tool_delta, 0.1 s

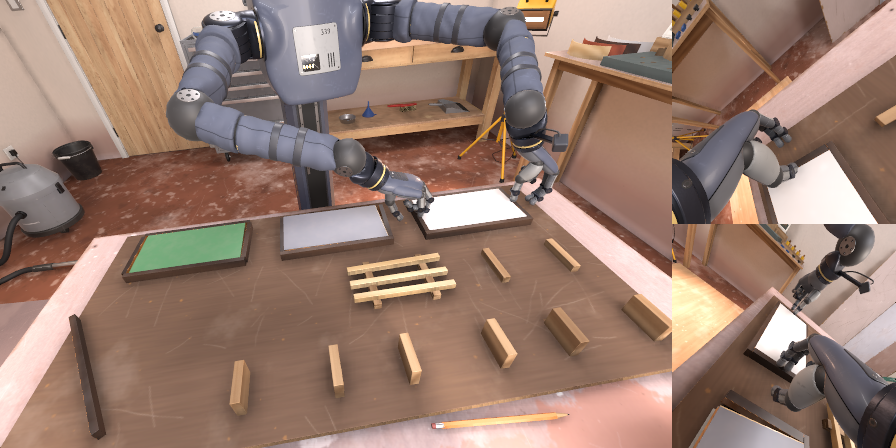R 145 442 576, 21 98 3, 97 -21 13, 31, tips 14 24 124, 24 69 125, 6 70 125, -10 40 66, -21 39 60. L 428 443 616, -21 98 -3, -97 -21 -14, 32, tips 14 -22 124, 24 -70 126, 6 -70 125, -10 -40 66, -22 -39 60. Base. Camera 482, -4 63 78, 100 6 0

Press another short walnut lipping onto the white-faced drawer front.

R500497501500500500499t500500500i500500500m500499500r500500500l499500500 L500496501500500500499t500499500i500500500m499500500r500500500l500500499 B500500500
